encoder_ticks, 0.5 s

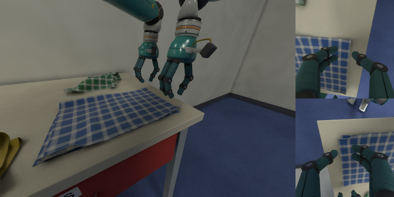R joints 117 54 -95 102 -77 68 128, 482 -86 861, -4 9 -100, -50 86 10, 32, tips 0 -25 145, 12 24 146, -12 24 146. L joints 116 10 -90 21 -80 88 -25, 642 7 861, 0 11 -99, 50 -86 -9, 32, tips 0 25 145, 12 -24 147, -12 -24 146. Torso joints 415. Base. Head 0 26. Camera 192 0 976, 90 0 -44, 0 -100 0
3374,2668,966,3209,1174,2826,3508,32,0,-25,145,12,24,146,-12,24,146,3363,2161,1026,2290,1133,3048,1762,32,0,25,145,12,-24,147,-12,-24,146,415,0,0,2048,2048,2342

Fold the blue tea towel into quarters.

3330,2645,944,3214,1123,2782,3532,32,0,-25,145,12,24,146,-12,24,146,3320,2137,1017,2261,1122,3010,1752,32,0,26,146,12,-24,147,-12,-24,147,415,0,0,2048,2048,2342
